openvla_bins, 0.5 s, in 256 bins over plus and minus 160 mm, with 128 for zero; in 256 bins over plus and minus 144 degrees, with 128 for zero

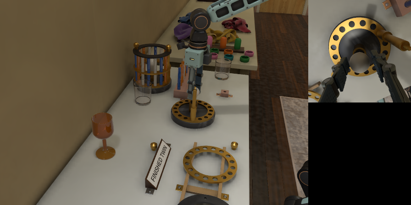R 158 -44 1159, 0 86 51, 51 -44 74, 50. Base. Camera 669, 0 -86 -51

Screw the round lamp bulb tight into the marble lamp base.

128 128 128 128 128 128 68 128 128 128
